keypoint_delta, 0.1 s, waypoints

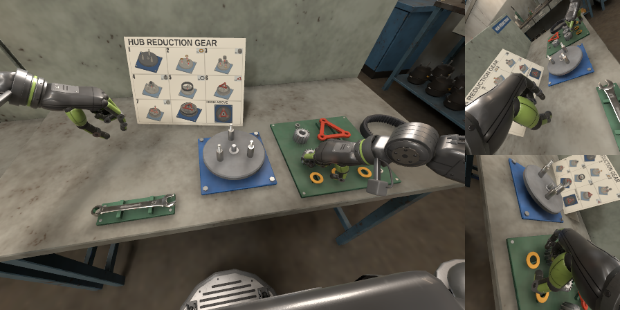R 256 450 310, 10 99 12, -82 1 58, 30, tips 16 15 107, 16 78 108, 6 43 74, -10 40 66, -22 39 60. L -293 316 343, 15 98 9, -86 17 -49, 17, tips 15 -24 124, 15 -69 125, 6 -44 75, -10 -40 66, -22 -39 60. Base. Head -9 50. Camera 488, 0 77 64, 100 0 0

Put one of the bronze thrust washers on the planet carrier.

R499519500504500497496500502t500500500i500501500m500500500r500500500l500500501 L502500500493500498501500503t500500500i500500500m500500501l501500500 B500500500 E502499
